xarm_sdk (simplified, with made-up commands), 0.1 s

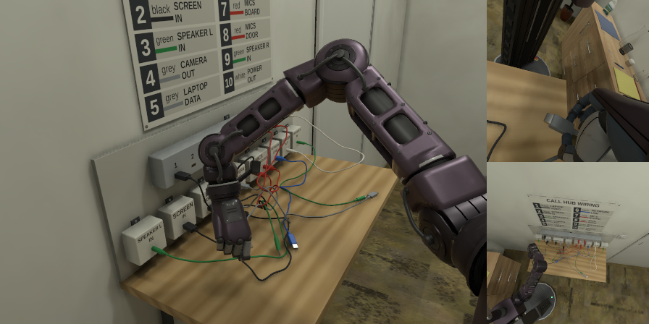R 358 -379 982, 8 -23 -97, -16 96 -24, 4, tips 11 27 90, 16 49 91, 5 38 52, -9 36 46, -19 35 43. Base. Camera 436 196 1422, -16 -90 -40, -98 19 -5
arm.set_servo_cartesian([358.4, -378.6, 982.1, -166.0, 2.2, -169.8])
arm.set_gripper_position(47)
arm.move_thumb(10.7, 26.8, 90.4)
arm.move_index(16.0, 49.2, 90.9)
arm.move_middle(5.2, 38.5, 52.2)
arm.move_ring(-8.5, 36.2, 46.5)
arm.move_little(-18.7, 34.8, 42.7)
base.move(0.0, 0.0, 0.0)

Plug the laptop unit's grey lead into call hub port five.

arm.set_servo_cartesian([358.9, -377.7, 982.6, -165.9, 2.1, -169.7])
arm.set_gripper_position(0)
arm.move_thumb(15.4, 49.3, 75.3)
arm.move_index(19.2, 30.1, 77.5)
arm.move_middle(5.2, 38.4, 52.3)
arm.move_ring(-8.7, 36.3, 46.3)
arm.move_little(-18.4, 34.8, 42.9)
base.move(-6.0, -8.5, 1.7)
